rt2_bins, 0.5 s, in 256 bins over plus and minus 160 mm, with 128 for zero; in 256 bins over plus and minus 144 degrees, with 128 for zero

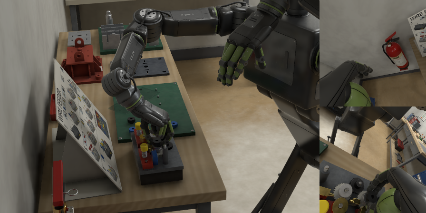R 466 -86 963, 2 1 -100, -82 57 -1, 17, tips 12 31 124, 24 62 125, 6 63 125, -10 43 56, -22 41 51. L 403 212 1278, 0 0 -100, -100 0 0, 96, tips 15 12 123, 21 -106 124, 4 -106 125, -13 -107 122, -28 -104 102. Base. Camera 1109 1028 1766, -45 -76 -47, -85 53 -4

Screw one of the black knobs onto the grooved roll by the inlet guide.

0 127 128 128 128 129 77 253 129 122 131 129 130 129 128 130 128 128 128 128 128 128 128 127 127 128 128 128 128 0 128 128 128 128 128 128 128 128 128 128 128 128 128 128 128 128 128 128
